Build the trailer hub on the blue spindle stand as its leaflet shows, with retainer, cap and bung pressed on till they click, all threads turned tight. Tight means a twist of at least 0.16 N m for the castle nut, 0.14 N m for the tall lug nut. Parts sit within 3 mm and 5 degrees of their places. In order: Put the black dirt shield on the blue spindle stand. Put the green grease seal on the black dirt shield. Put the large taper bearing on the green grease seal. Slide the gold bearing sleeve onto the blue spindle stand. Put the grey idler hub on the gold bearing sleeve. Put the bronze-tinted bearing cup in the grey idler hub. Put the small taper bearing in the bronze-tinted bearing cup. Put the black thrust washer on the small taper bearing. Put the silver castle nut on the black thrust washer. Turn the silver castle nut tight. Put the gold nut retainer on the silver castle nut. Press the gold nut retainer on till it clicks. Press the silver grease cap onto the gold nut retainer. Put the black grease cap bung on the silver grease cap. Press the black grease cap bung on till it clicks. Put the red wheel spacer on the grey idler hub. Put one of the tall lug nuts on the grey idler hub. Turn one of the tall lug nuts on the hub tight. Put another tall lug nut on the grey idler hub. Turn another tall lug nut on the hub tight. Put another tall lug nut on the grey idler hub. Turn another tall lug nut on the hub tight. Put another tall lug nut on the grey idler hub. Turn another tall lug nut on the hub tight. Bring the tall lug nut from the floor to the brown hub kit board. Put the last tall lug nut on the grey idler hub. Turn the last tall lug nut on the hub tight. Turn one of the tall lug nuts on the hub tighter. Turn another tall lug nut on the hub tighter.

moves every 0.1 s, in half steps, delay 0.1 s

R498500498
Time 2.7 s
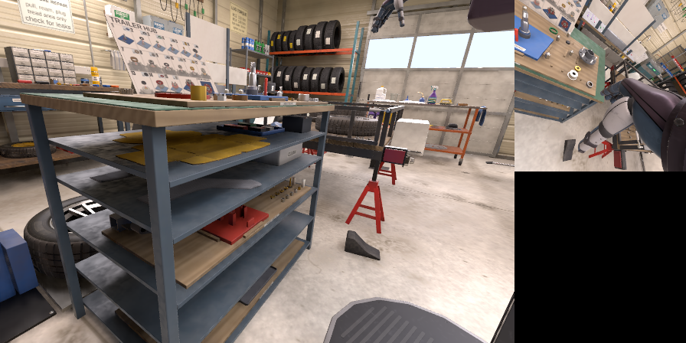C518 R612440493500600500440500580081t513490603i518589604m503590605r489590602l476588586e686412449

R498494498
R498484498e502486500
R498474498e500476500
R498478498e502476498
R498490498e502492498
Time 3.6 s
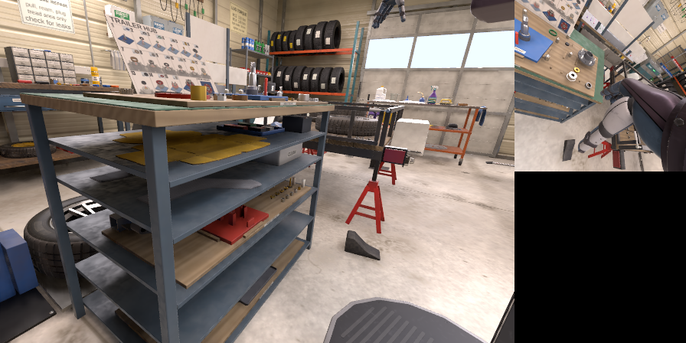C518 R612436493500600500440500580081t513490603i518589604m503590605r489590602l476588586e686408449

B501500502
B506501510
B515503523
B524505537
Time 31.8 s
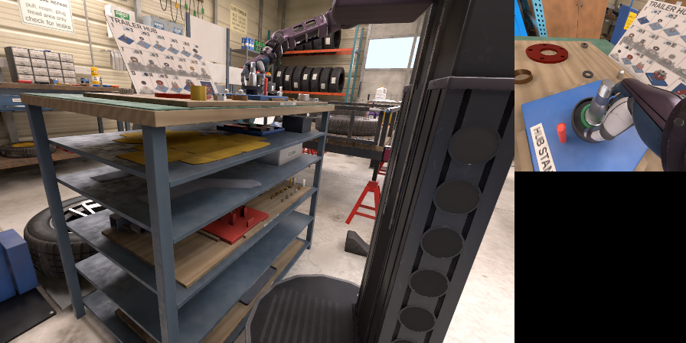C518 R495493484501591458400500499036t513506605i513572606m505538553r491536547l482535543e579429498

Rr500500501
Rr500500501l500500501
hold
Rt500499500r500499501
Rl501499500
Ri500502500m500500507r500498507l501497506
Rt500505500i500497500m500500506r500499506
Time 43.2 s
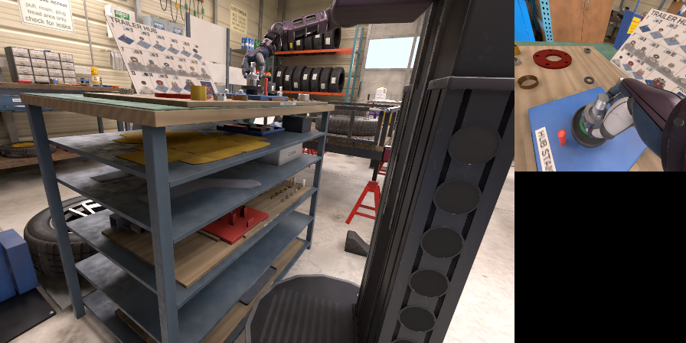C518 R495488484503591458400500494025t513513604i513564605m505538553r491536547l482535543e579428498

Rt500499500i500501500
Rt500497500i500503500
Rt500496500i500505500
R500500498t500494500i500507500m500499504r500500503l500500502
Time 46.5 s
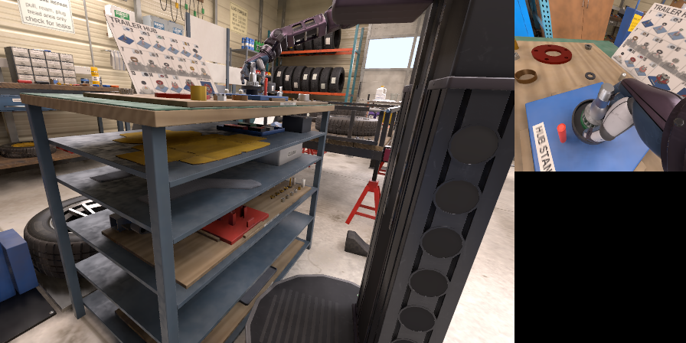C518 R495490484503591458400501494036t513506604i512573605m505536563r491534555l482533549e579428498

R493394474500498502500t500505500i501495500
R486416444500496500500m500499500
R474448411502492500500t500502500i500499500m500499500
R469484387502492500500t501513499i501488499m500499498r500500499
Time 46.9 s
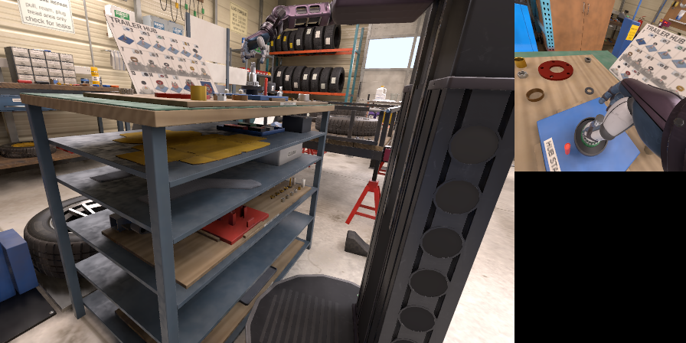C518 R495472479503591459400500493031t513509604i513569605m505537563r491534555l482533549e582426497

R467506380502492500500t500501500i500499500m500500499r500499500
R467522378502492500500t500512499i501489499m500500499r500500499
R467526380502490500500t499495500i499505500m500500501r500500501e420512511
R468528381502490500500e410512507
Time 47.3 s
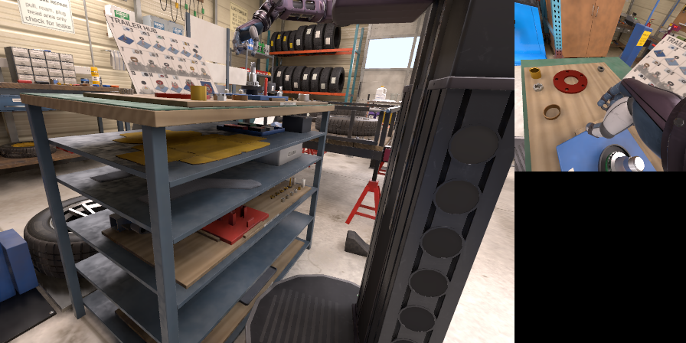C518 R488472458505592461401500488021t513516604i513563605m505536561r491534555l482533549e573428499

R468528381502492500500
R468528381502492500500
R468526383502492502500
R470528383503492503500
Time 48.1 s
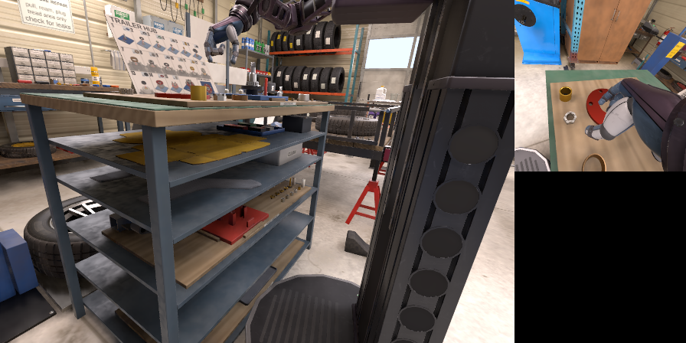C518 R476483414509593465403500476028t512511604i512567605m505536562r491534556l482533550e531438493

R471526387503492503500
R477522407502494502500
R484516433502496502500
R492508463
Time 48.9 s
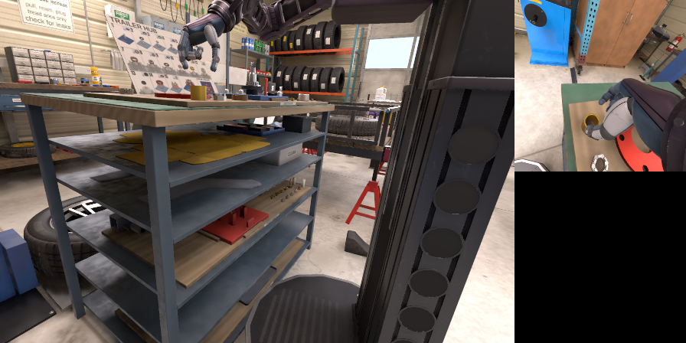C518 R469489390510594467404500470028t512511604i512567605m505536562r491534556l482533550e508447476

hold
R502500498
hold
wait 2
R497524497
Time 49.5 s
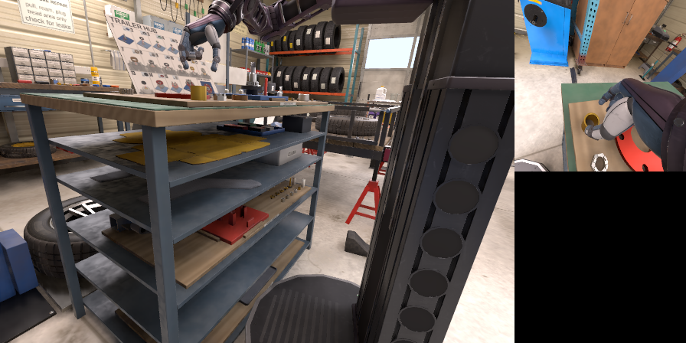C518 R470489390510594467404499470028t512511604i512567605m505536562r491534556l482533550e509447476

R494546499500498498500
R496562499
R498556500e509528496
R500538498e507518497
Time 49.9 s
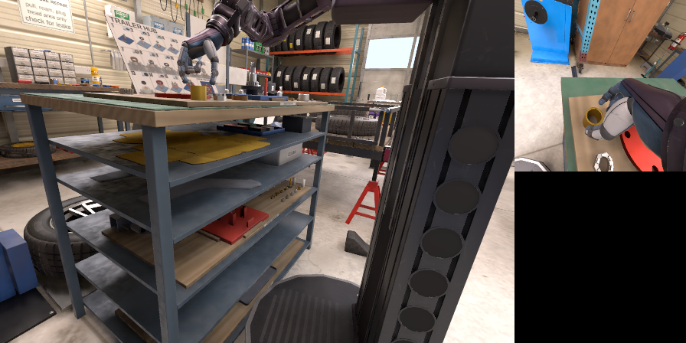C518 R469497390511594468405500470028t512511604i512567605m505536562r491534556l482533550e510451475

Re502506498
hold
Rt500506500i500495500
hold
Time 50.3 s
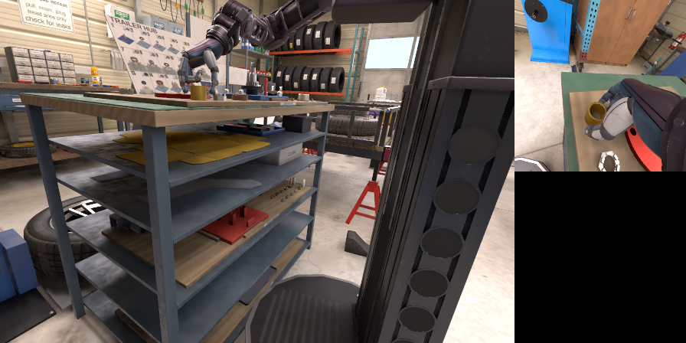C518 R469501390511594468405500470028t512511604i512567605m505536562r491534556l482533550e510453475

Ri500495500
Rt500504500i500495500
Rt500503500i500495500
Rt500503500i500501500
Rt500502500i500497500
Rt500507499i501491498m500500498r500500498l501500499
Rt501513497i502485496m500500497l501500498
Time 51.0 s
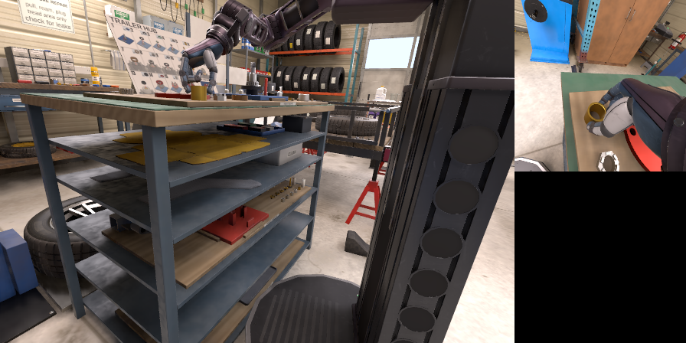C518 R469501390511594468405500470019t512518604i512562605m505536562r491534556l482533550e510453475

Rt501514497i502485497r500500497
Rt502515497i502486497m500500497l501500498
Rr500500498l500500498
Rm500500497r500500498
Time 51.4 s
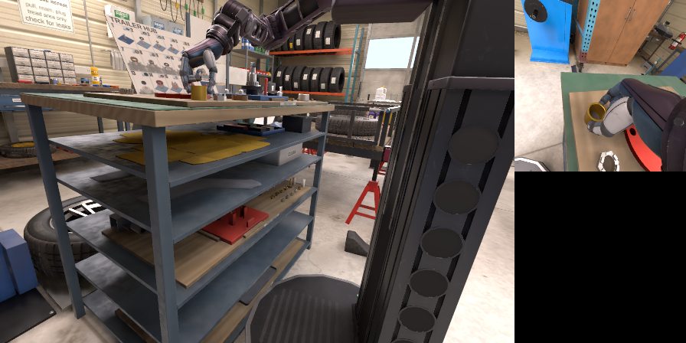C518 R469501390511594468405500470017t513519604i513560605m505536558r491534553l483533547e510453475

Rr500500498l500500498
hold
Rm500500498r500500498l500501498
hold
Rm500500498r500501498
hold
hold
Rm500501499r500501499l500501499
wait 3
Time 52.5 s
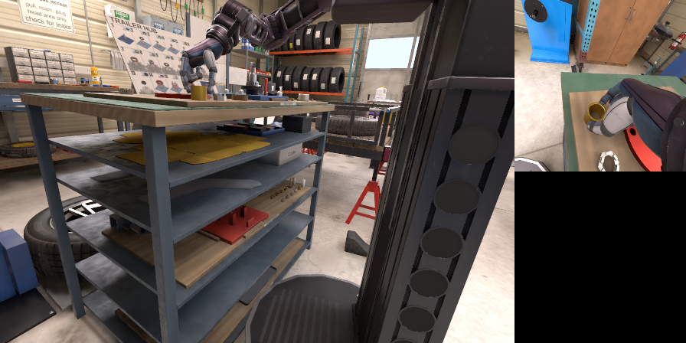C518 R469501390511594468405500470017t513519604i513560605m505537553r492535548l482535543e510453475

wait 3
R505474515
R511450535
R520438570
R529448594
R532454609e591436579
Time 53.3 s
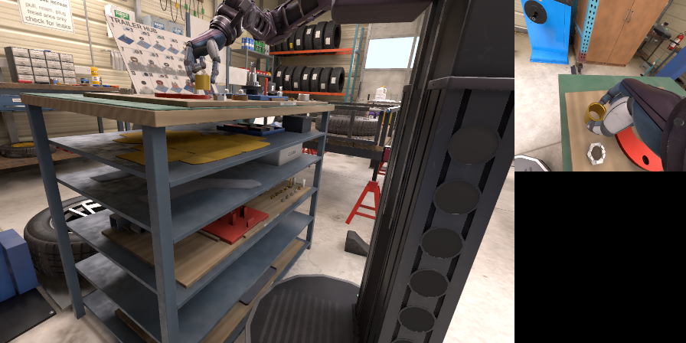C518 R470494396510594468405500470017t513519604i513560605m505537553r492535548l482535543e514448481

R533454613e601432571
R531454613
R531456613
R531456613
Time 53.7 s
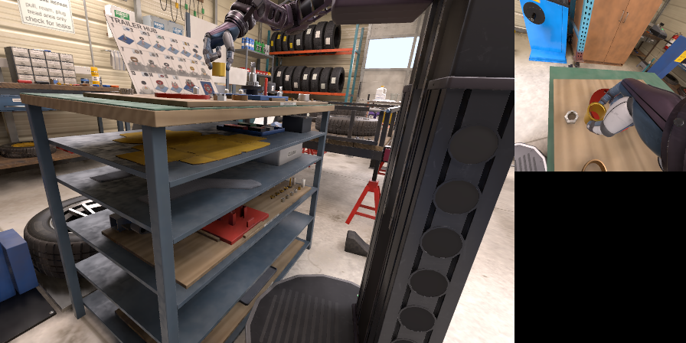C518 R477485418510594468405500470017t513519604i513560605m505537553r492535548l482535543e533436494

R531456613500498500500
R532456615
R531456613
R531456613
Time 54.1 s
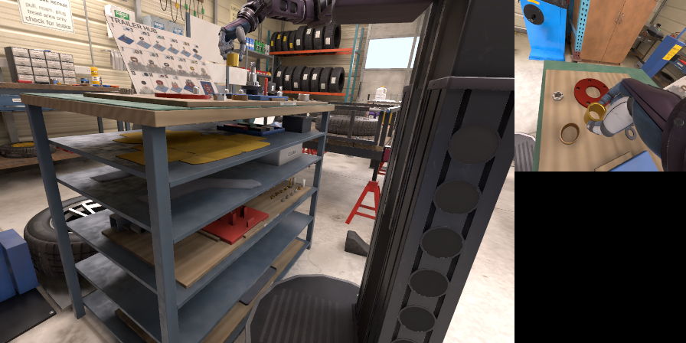C518 R483477439510594467405500469017t513519604i513560605m505537553r492535548l482535543e554429500

R531456613
R531456613
R530456615
R530456617
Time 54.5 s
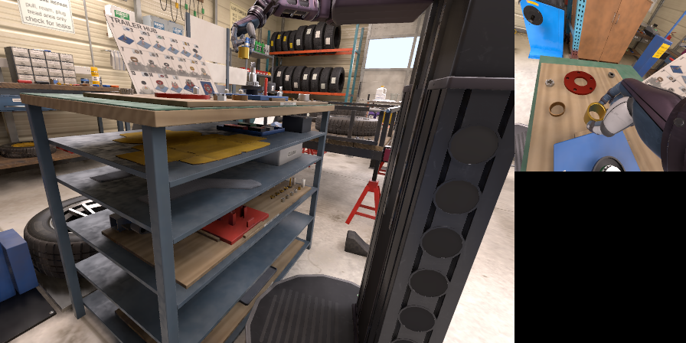C518 R489469461510594467405500469017t513519604i513560605m505537553r492535548l482535543e570427499

R529466611
R523498585500498498500
R514530550
R506536520
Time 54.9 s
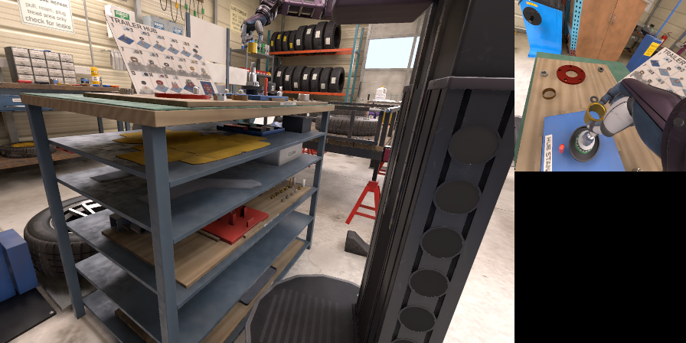C518 R494463481510594467405499469017t513519604i513560605m505537553r492535548l482535543e577426498

R501518506
hold
hold
hold
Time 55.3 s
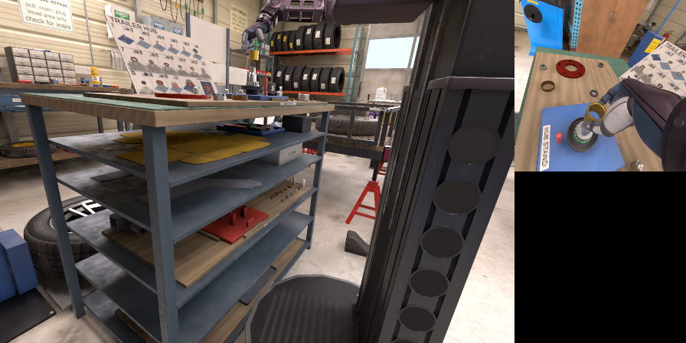C518 R495468484511594467405500468017t513519604i513560605m505537553r492535548l482535543e577426498

hold
hold
R498498498
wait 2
R501500496
R501506496
R501524496
R500544498
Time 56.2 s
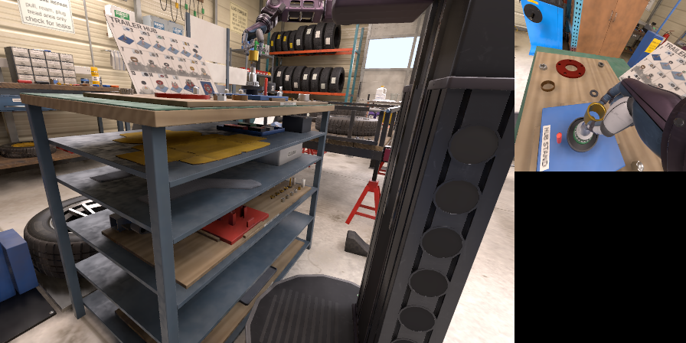C518 R495468484511594467405500468017t513519604i513560605m505537553r492535548l482535543e577426498

R500560498
R498562498
R499560496
R500554498t501511498i501489498r500501499
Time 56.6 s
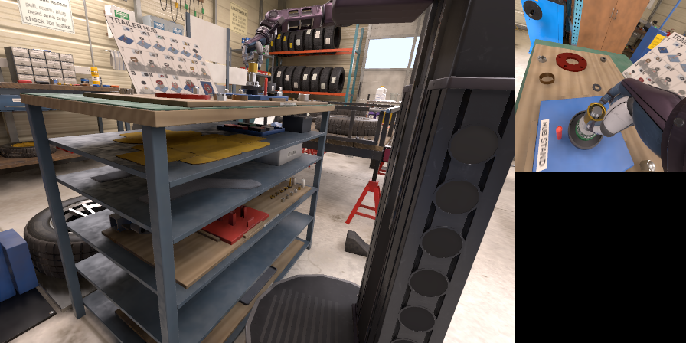C518 R495479484511594467405500468017t513519604i513560605m505537553r492535548l482535543e576427498

R500536498t500504499i500496499
Rt500499500i500501500r500499500
Rt500497500i500503500r500499501
Rt500495500i500505500
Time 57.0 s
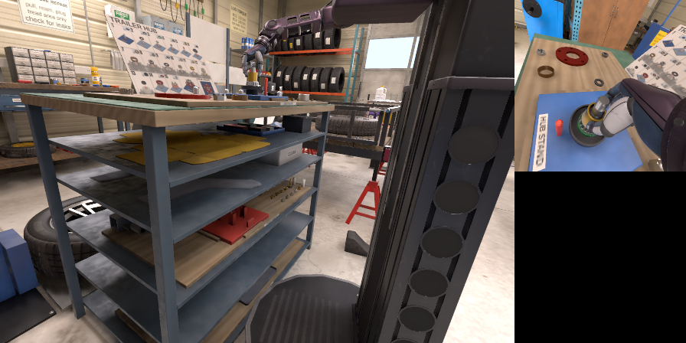C518 R495485484511594467405500468020t513517605i513561605m505537553r492535547l482535543e575429499

Rt500494500i500506500m500499504r500499502l500499503
Ri500504500m500500505r500499505l500499502
Rt500498500m500500505l501498504
R500496498m500500505l500500503
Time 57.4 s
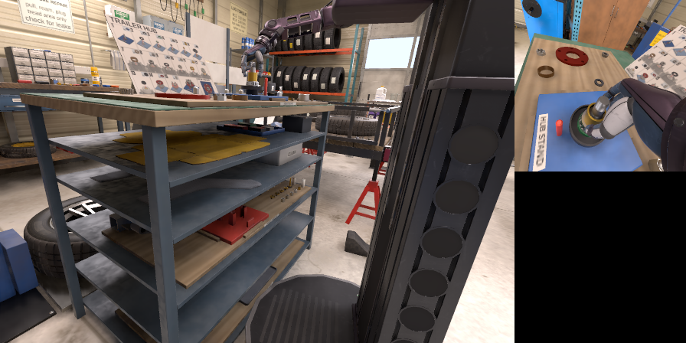C518 R495485484511594467405500468028t513511605i513567605m505537557r492534551l481534545e575429499

R500478498m500500504r500500502
R498456498m500500503r500500502l500500501
R498436498l500500501
R500430498r500500502l501499502
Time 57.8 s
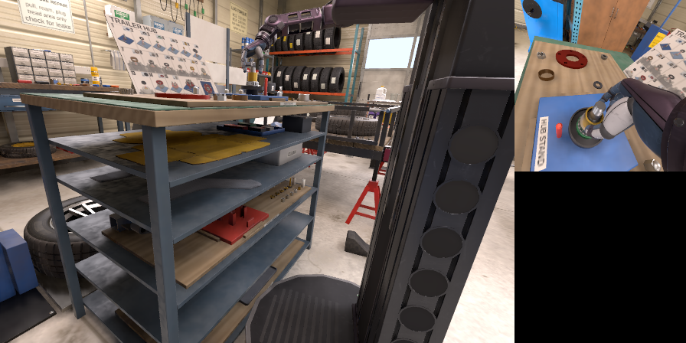C518 R495480484511594468405500468028t513511605i513567605m505537562r492534554l482534548e576428498

R500434498
R500446498
R498468498
R498486498
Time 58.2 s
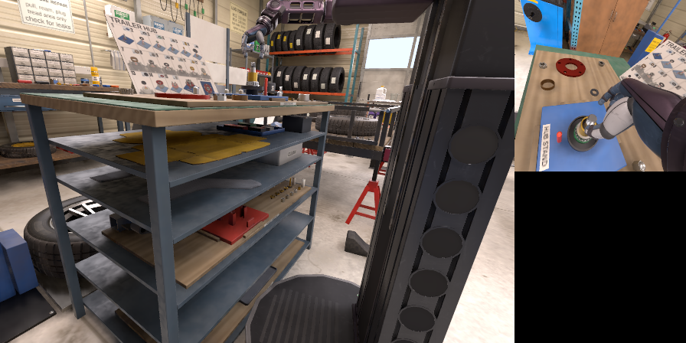C518 R495469484511594468405500469028t513511605i513567605m505537562r492534556l482533550e577427498

hold
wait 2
Rt500498501i501504501m500500504
Rt500491501i502511501m499504519
Rt500484500i505515500m499520535
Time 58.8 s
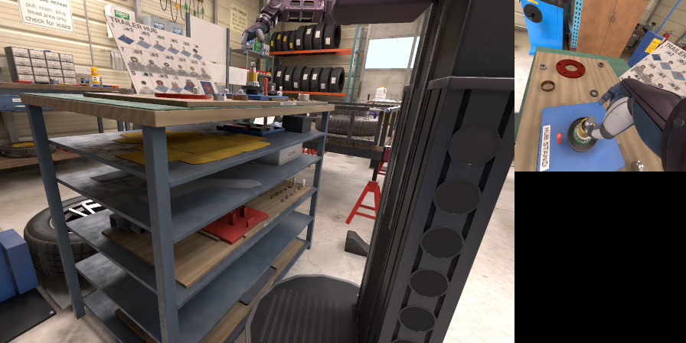C518 R495468484511594467405500468029t513511605i513568606m505537563r492534556l482533550e577426498

Rt500482498i505516498m500546536
Ri505511498m501547522
Rm501530506
Rm501514500
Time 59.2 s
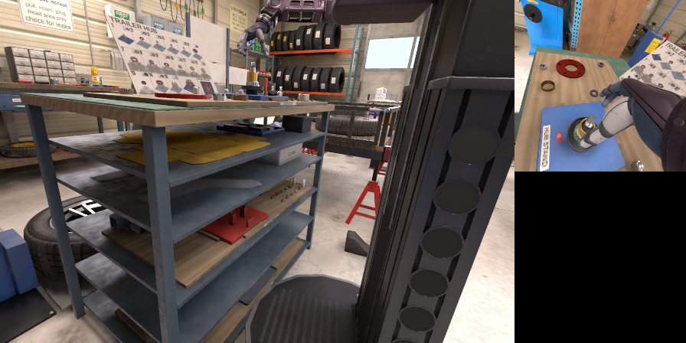C518 R495468484511594467405500468077t513492604i519587605m505576605r492534556l482533550e577426498

Ri500501500m500505500
Rt500499500
hold
R502500502500502500500t500504501i500495501m500495500
R506502522502510502500t500506501
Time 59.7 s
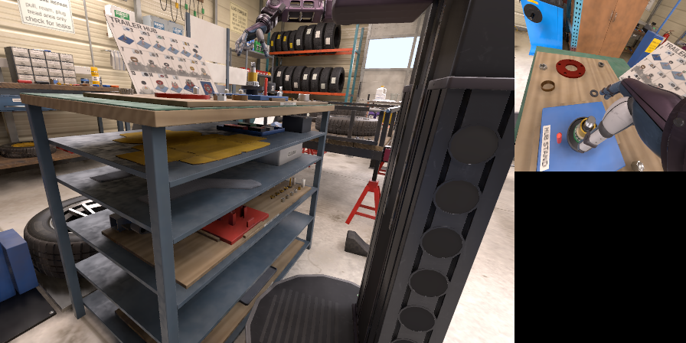C518 R495468484511594467405500468081t513489603i520589604m505589605r492534556l482533550e577426498

R513506546505518503500t500506501i500495500m500495500
R520510576510528502500i500499499m500495500
R524512595512536503500i501502499
R526514606514540501500i501503498m500497500
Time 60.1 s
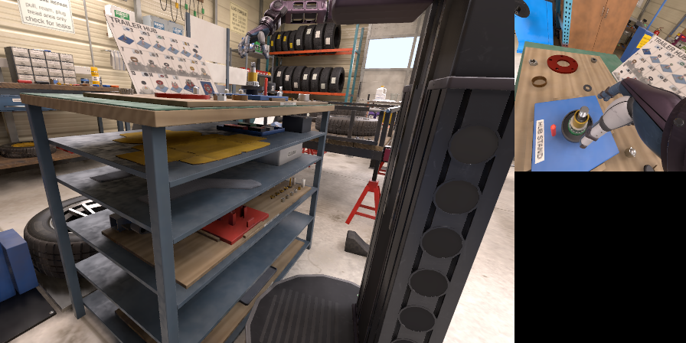C518 R497469492507595469402500478073t513495604i519579607m505583605r492534556l482533550e581426497

R528516606514542501500i501504498
R526516606515540499500t500501499i500504498
R526516606515540499500t500499500i500508498
R524516605515540497500t500512502i499500500m500493500r500500499l500500499
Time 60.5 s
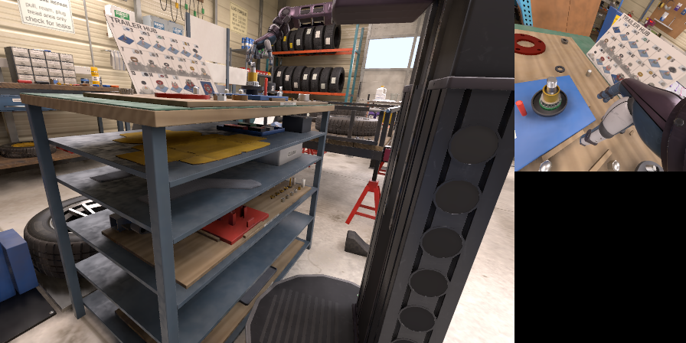C518 R502472513499597476400500505070t513497605i520579607m505580605r492534556l482533550e586425496

R526516606515542497500t500502500i500502499m501500500r499500500l500500501
R524516605513542497500m500502500r499500500l500500501
R524514607513542497500i501500499r500500501
R524516607513540495500m500501500
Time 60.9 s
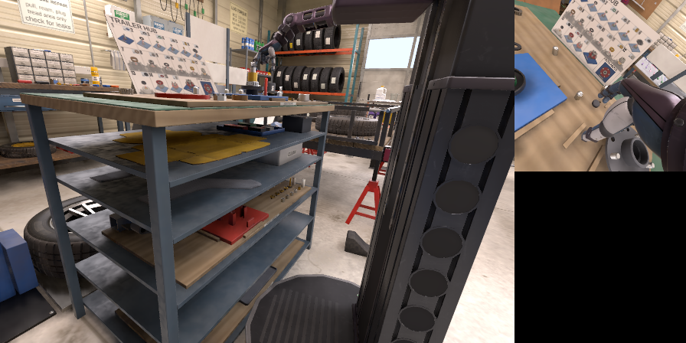C518 R507475533495599486405500531067t513501605i519582606m506579605r491534556l482533550e586425496

R524516607514540493500t500515500i500494501m500492499r500500498l500500499
R522516605514540493500t500499500i500499500m500500499r500500499l500500499
R521514603512540492500m500502500
R517512583510532494500i500502499r500500501
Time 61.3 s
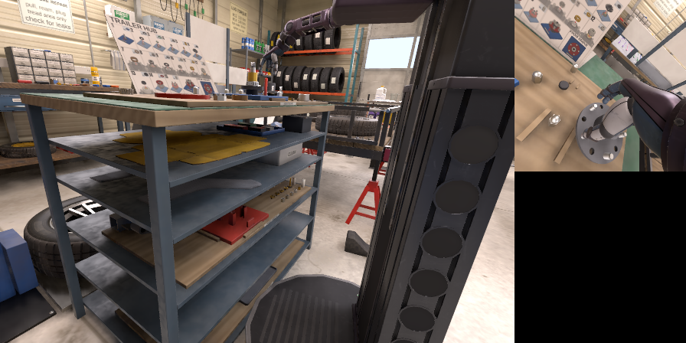C518 R512479554496600494416500554058t513506605i520578606m505576605r491534555l482533550e580427498

R512508558508524493500l500500501
R504504529
hold
R498498500
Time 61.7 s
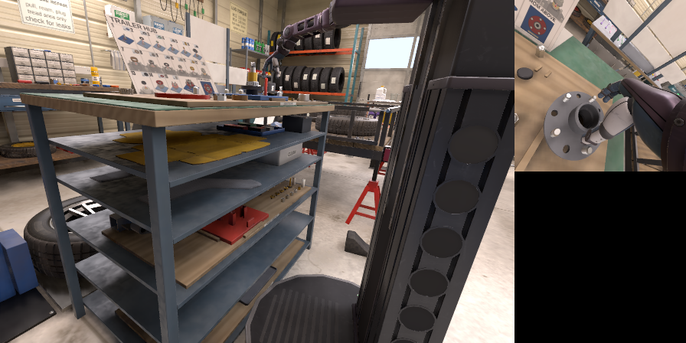C518 R515481567500600499426501568069t513499605i520580605m505580605r491534556l482533550e572429499

hold
hold
R497520495502502500500
R495542495
R497556495
